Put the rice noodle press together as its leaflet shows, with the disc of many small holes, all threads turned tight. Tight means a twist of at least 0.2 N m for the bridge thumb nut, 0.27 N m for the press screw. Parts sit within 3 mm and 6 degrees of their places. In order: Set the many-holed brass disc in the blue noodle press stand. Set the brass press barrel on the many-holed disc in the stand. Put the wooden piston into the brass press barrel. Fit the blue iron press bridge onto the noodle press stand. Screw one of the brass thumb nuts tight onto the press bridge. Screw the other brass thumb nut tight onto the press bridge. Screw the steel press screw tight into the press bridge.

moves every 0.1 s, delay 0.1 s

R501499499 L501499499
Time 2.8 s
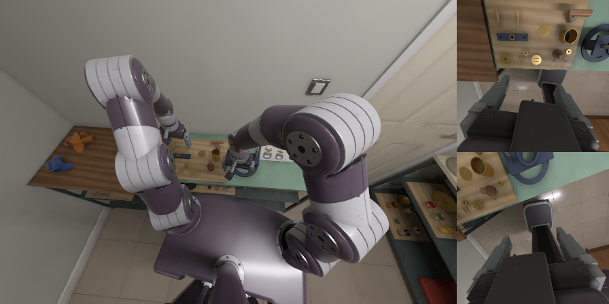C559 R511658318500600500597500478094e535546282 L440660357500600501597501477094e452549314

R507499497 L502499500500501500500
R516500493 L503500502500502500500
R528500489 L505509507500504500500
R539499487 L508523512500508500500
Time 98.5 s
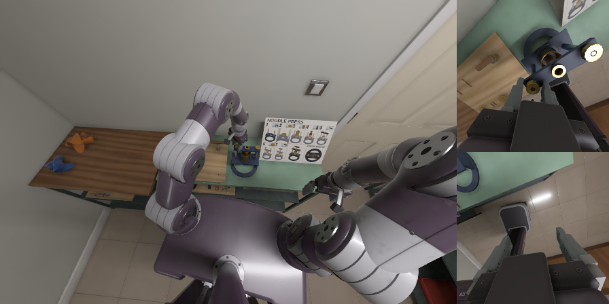C559 R590659293500600500597500478094e567542265 L513683369500600501572501431038e492573328

L499500500500445499500
L499499500500446500500
L499499499500446500500
L499499499500445500500
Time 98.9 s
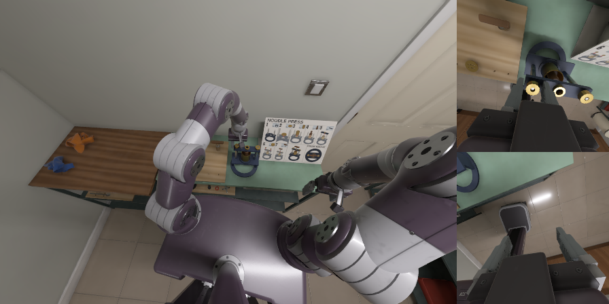C559 R590659293500600500597500478094e567542265 L513683369500600501600500505038e492573328

L499499499500445500500
L499499499501445500500
L499499499501445500500
L500499499500446499500
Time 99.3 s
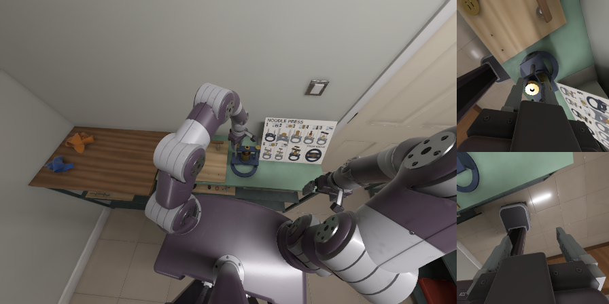C559 R590659293500600500597500478094e567542265 L513683369499600501564500577038e492573328

L500499499500445499500
L499499499500445500500
L499499499501445500500
L499499499501446500500
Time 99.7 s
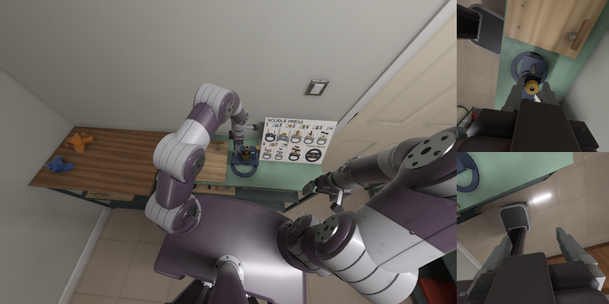C559 R590659293500600500597500478094e567542265 L513683369500600501486499599038e492573328

L499499499500449500500
L499499499500468500500
hold
L500500499500499500500
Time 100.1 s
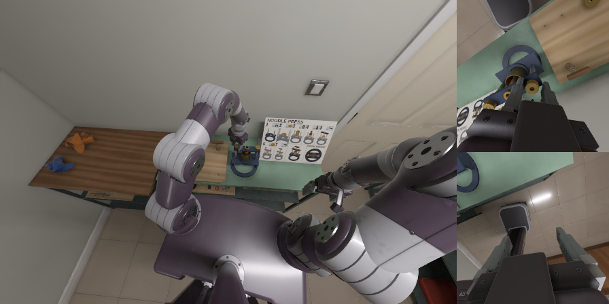C559 R590659293500600500597500478094e567542265 L513683369500600501427499569038e492573328

L500499500500500500477
hold
L499499499
hold
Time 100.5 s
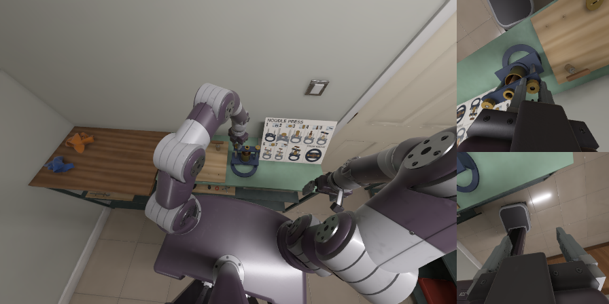C559 R590659293500600500597500478094e567542265 L513683369500600501426499567026e492573328

L498500499500504500500
L498500499500523500500
L498500499500543500500
L498500499500553500500
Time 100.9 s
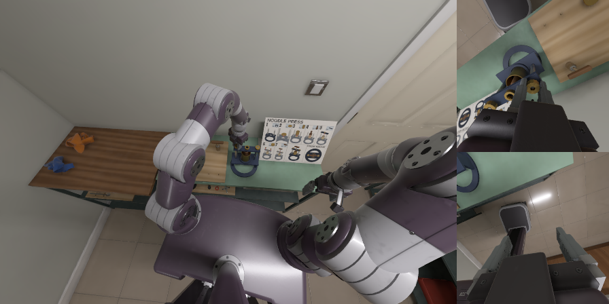C559 R590659293500600500597500478094e566542266 L513683369500600501436499577026e492573328

L498500500500555500500
L498500500500556500500
L498500500500556500500
L498500500500555500500
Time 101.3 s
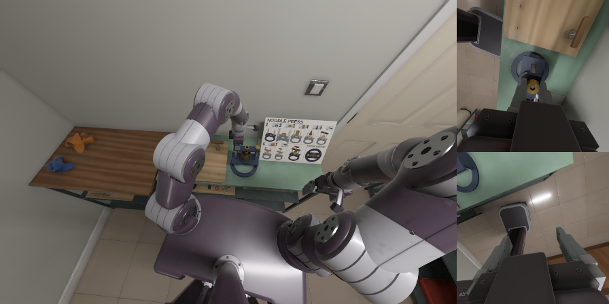C559 R590659293500600500597500478094e566542266 L513683369500600501512499599026e492573328

L498500500500555500500
L498500501500556500500
L498500501500556500500
L498500501500555501500
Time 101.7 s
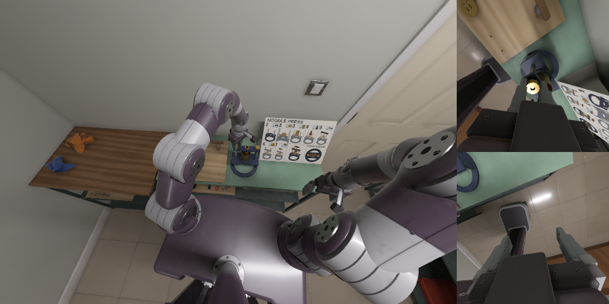C559 R590659293500600500597500478094e567542266 L513683369500600501581499559026e492573328

L499500501500555501500
L499500501500556500500
L499500501500556500500
L499500501501555500500
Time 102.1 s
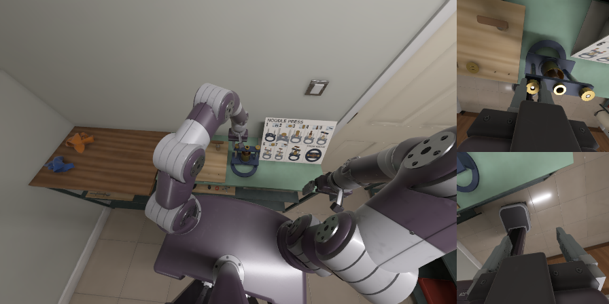C559 R591659293500600500597500478094e567542266 L513683369500600501598500481026e492573328

L499500501501555500500
L500500501501555500500
L500500501501556500500
L500500501501556500500
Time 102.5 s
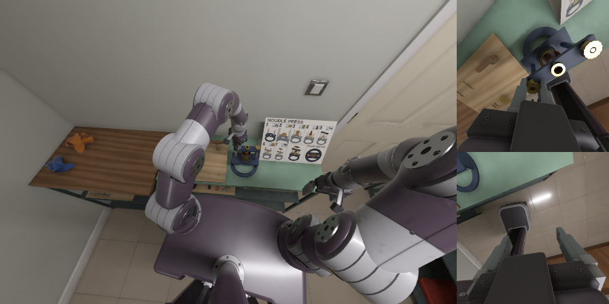C559 R590659293500600500597500478094e567542266 L513683369500600501553501415026e492573328

L500500501500555500500
L500500500501555500500
L500500500501555500500
L500500500500555500500
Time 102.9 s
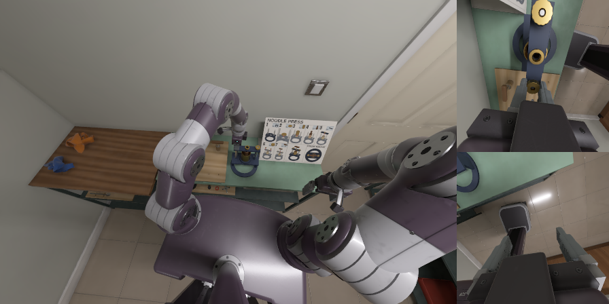C559 R591659293500600500597500478094e567542266 L513683369500600501474501403026e492573328

L500500500500555500500
L500500500501555500500
L500500499501555500500
L500500499500555500500
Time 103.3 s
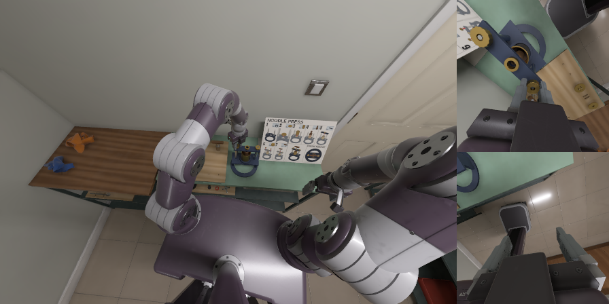C559 R591659293500600500597500478094e567542266 L513683369500600501411501454025e492574328

L499500499500551500500
L499499499500532500500
L499499499500512500500
hold
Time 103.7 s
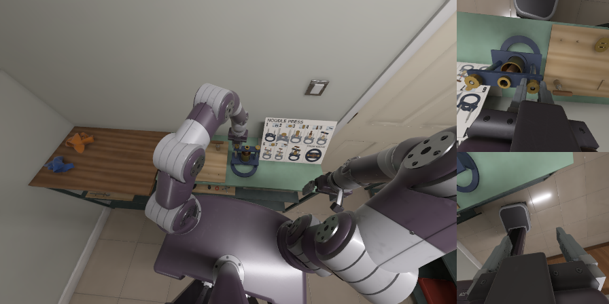C559 R590659293500600500597500478094e567542266 L513683369500600501402500520025e492574328

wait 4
L499499498
hold
hold
L499499498500500500512
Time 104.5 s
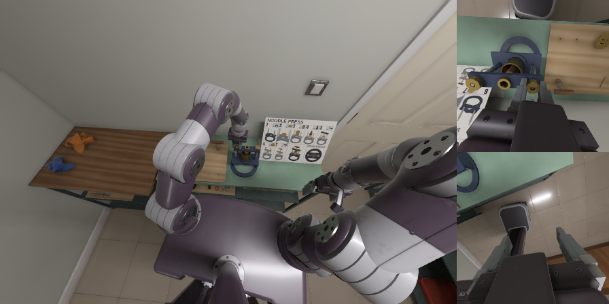C559 R590659293500600500597500478094e567542265 L513683369500600501402500522025e492573328

hold
L499499499
hold
L499499500500487500500
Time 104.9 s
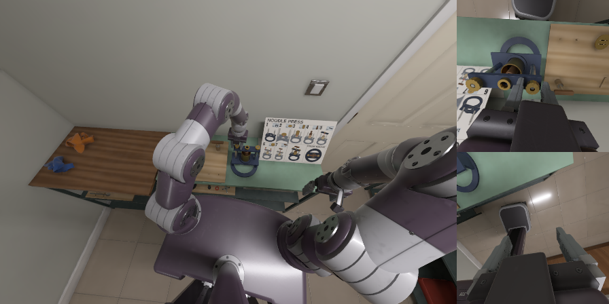C559 R590659293500600500597500478094e567542265 L513683369500600501402500522037e492573328

L499499500500466500500
L499499499500451500500
L499499499500446500500
L499499499501445500500
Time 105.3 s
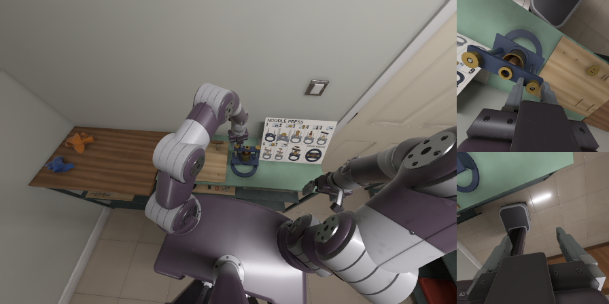C559 R590659293500600500597500478094e567542265 L513683369500600501405500469037e492573328

L499499499501445500500
L500500499500445500500
L500500499500445499500
L499499499500445499500
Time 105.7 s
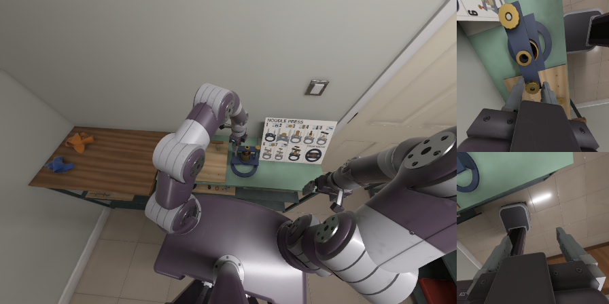C559 R590659293500600500597500478094e567542265 L513683369500600501459501409037e492573328

L499499499500446500500
L499499499500446500500
L499499499500445500500
L499499499500445500500
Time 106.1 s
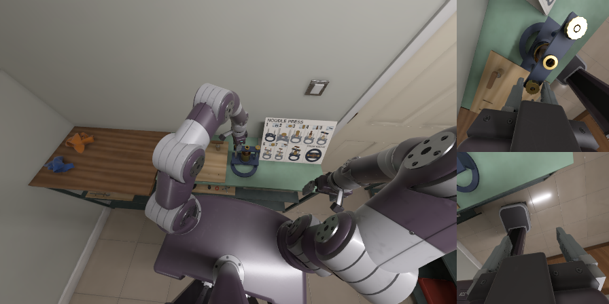C559 R590659293500600500597500478094e567542265 L513683369500600502538502408037e492573328

L499499500500445500500
L499499500500445499500
L499499499500445499500
L499499499500446500500
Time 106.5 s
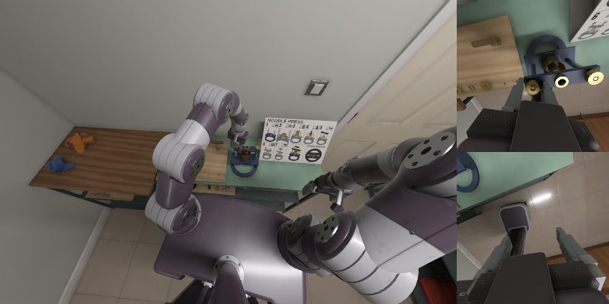C559 R590659293500600500597500478094e567542265 L513683369500600501594501466037e492573328

L499500499500446500500
L500500499500445500500
L500499499500445500500
L499499499501445499500
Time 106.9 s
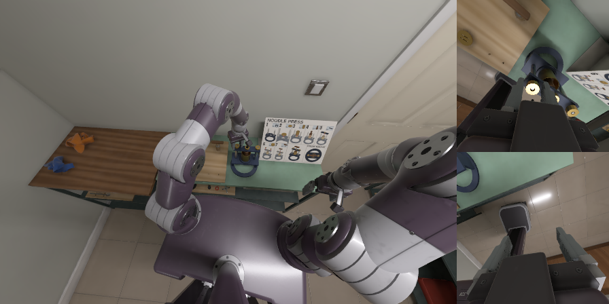C559 R590659293500600500597500478094e567542265 L513683369499600501589500545037e492574328

L499499499501445499500
L499499499500445500500
L499499499500445500500
L499499499500446500500
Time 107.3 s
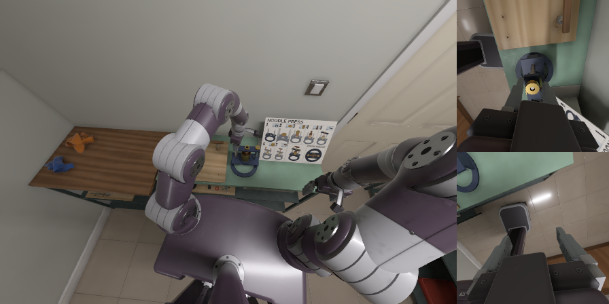C559 R590659293500600500597500478094e567542265 L513683369500600501527499596037e492574328

L499499499500446500500
L499499499501445500500
L499500499501445500500
L500499499500457499500
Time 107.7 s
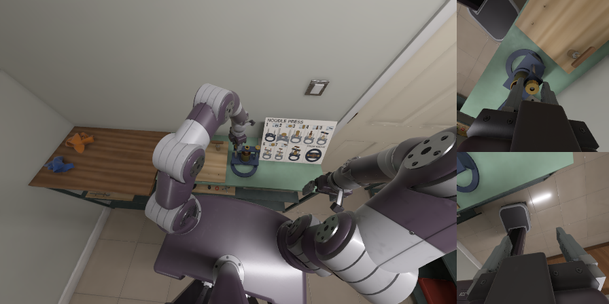C559 R590659293500600500597500478094e567542265 L513683369499600501448499586037e492574328

L500499499500479499500
L499499499
hold
L499499499500501500478
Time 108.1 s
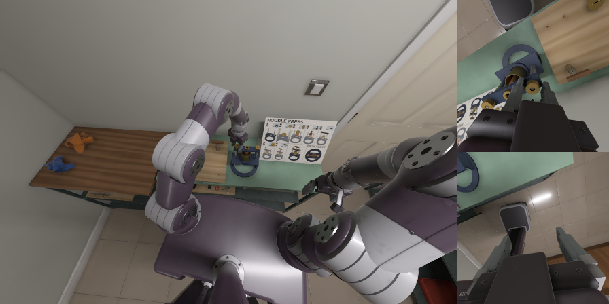C559 R590659293500600500597500478094e567542265 L513683369500600501426500567037e491573328

hold
hold
hold
L499499500500512500500
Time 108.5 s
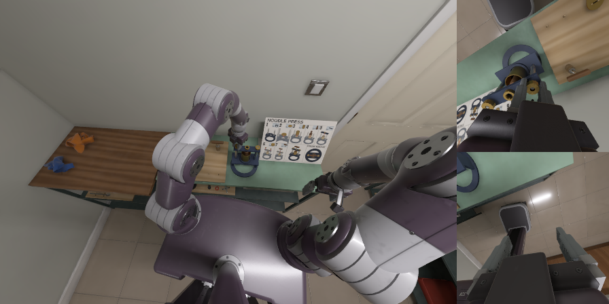C559 R590659293500600500597500478094e567542265 L513683369500600501426500568026e491573328

L499499500500534500500
L499499500500549500500
L499499500500554500500
L499499500500555500500
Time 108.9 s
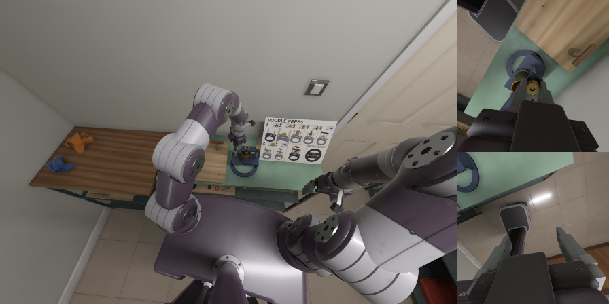C559 R590659293500600500597500478094e567542266 L513683369500600501471499596025e491574328

L499499499500555500500
L499499499501555500500
L499499499500555500500
L499499499500555500500
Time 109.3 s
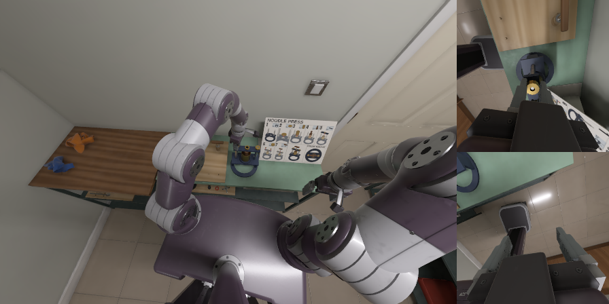C559 R590659293500600500597500478094e567542265 L513683369500600501551499586026e491574328

L499499499500555500500
L499499499500555501500
L499499499500554500500
L499499499500555500500
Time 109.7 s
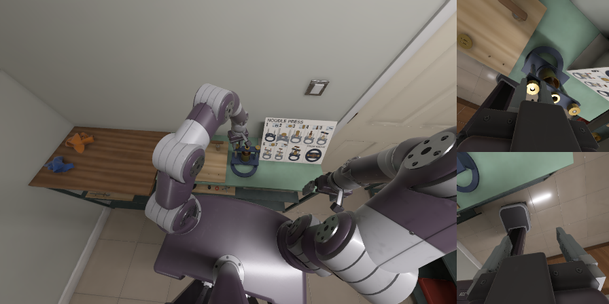C559 R590659293500600500597500478094e567542265 L513683369500600501598500522025e492574328

L499499499500555501500
L499499499500555500500
L499499499500555500500
L499499499501555501500
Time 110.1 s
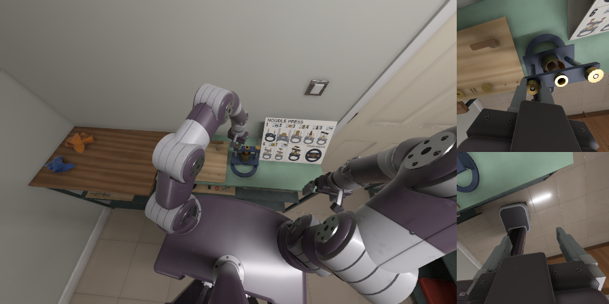C559 R590659293500600500597500478094e567542265 L513683369500600501582500443025e491574328

L498499499500555500500
L498499499500555500500
L498499499501555501500
L498499499501555501500
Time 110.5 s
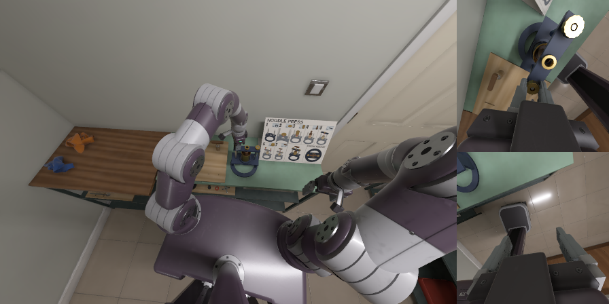C559 R590659293500600500597500478094e566542265 L513683369500600501514501401025e491574328

L498499499500555500500
L498499499500555500500
L498499500501555500500
L498499500501555500500
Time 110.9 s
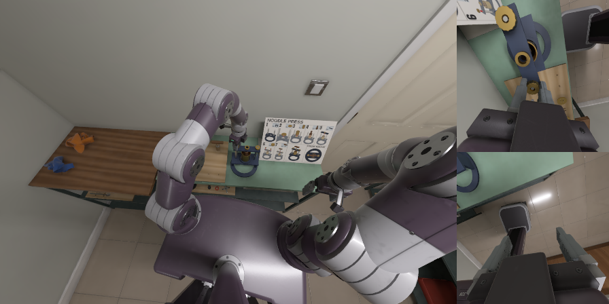C559 R590659293500600500597500478094e566542265 L513683369500600501437501422025e491574328

L498499500500555500500
L499499500500555500500
L499499500501555500500
L499499500501542500500
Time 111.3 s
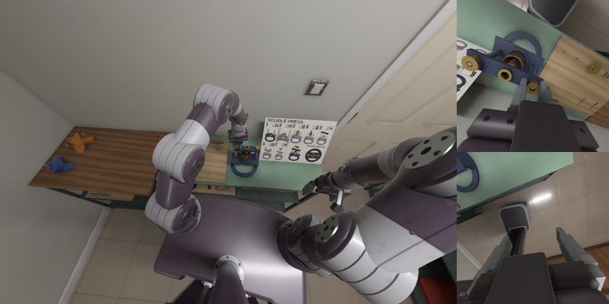C559 R590659293500600500597500478094e567542266 L513683369500600500400500493025e491574328

L499499500501520500500
hold
L499499500500501500500
hold
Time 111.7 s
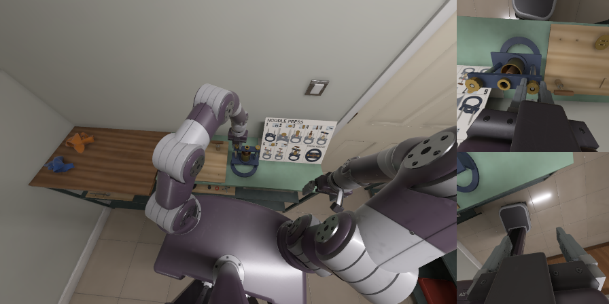C559 R590659293500600500597500478094e567542266 L513683369500600501402500521025e491574328

hold
hold
L499499500501500500512
hold
hold
